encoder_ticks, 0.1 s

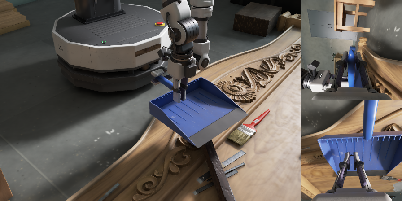R joints 110 -12 75 3 -33 8, 635 -157 229, 3 -3 -100, 0 100 -3, 9. L joints 83 -19 76 108 -86 -81, 483 -129 218, -1 -100 2, -5 -1 -100, 21. Torso joints 82. Camera 1189 -720 777, -63 51 -58, 63 78 -1
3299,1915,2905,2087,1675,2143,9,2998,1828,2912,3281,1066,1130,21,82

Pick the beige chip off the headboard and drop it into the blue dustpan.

3259,1898,2877,2097,1687,2153,30,2998,1828,2912,3281,1066,1121,0,82
